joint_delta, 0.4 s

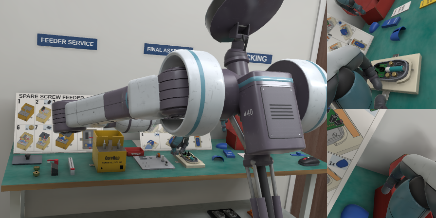R joints 120 54 -105 83 53 -70 67, 868 -479 122, -10 -18 -98, 86 -50 0, 40, tips 21 16 153, 21 100 155, 9 54 93. L joints 95 34 -86 115 44 -56 30, 641 -88 54, 13 0 -99, -56 83 -7, 2, tips 24 -42 133, 27 -75 136, 8 -54 93. Torso joints 437. Base. Camera -741 604 563, 90 -39 -19, -38 -92 9

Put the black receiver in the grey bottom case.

R501500500500500499500501t500501500i500499500m500500499 L552556453489684609224499t500500500i499500500m500500500 B500500500
